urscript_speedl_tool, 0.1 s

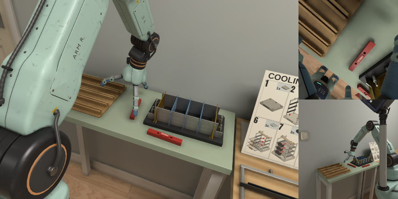R -47 494 724, -22 98 5, 96 22 -19, 142, tips 0 -109 128, 95 55 129, -95 55 129. Base. Camera 528, 5 57 82, 100 -8 0

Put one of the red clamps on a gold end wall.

speedl(in_tool([0.000, 0.007, 0.029, 0.00, 0.00, 0.00]), a=5)
rq_move(0)
set_thumb([0.000, 0.081, 0.064])
set_index([-0.083, -0.053, 0.053])
set_middle([0.084, -0.041, 0.054])
set_base([0.000, 0.000, 0.00])
